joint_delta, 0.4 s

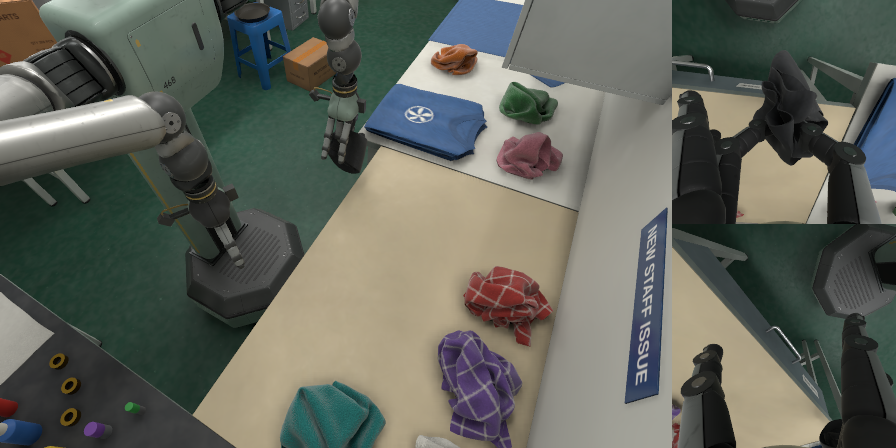R joints 122 54 -120 137 -74 8 20, 383 -245 945, 2 0 -100, -87 50 -2, 126, tips 0 -76 145, 23 71 150, 0 74 146, -23 74 147. L joints 114 36 -116 119 -71 11 82, 459 171 933, 0 0 -100, -4 100 0, 2, tips 0 14 143, 23 -87 142, 0 -6 142, -23 -78 145. Torso joints 706. Base. Camera 835 -498 1592, -32 49 -81, 87 49 -4

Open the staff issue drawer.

Rt500500500i500505497m500500500r500500500 L500500500500500500500498t500480490i500498498m500524486r500500500 B483500500
